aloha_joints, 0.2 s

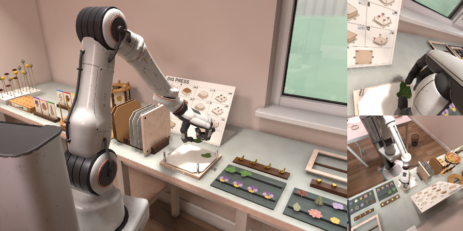R joints 11 12 124 -74 33 100, 587 -187 84, 12 2 -99, 46 -89 4, 19, tips 24 38 155, 24 94 156, 9 62 99, -14 58 88, -31 56 79. Torso joints 477. Base. Camera -460 -382 664, 88 25 -39, 27 -96 -2
[0.199, 0.210, 2.167, -1.289, 0.575, 1.752, 0.14, 0.024, 0.038, 0.155, 0.024, 0.094, 0.156, 0.009, 0.062, 0.099, -0.014, 0.058, 0.088, -0.031, 0.056, 0.079, 0.477, 0.000, 0.000, 0.000]

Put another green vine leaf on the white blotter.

[0.124, 0.247, 2.153, -1.318, 0.587, 1.850, 0.12, 0.024, 0.040, 0.154, 0.024, 0.093, 0.156, 0.009, 0.062, 0.099, -0.014, 0.058, 0.088, -0.030, 0.056, 0.079, 0.477, 0.000, 0.000, 0.000]
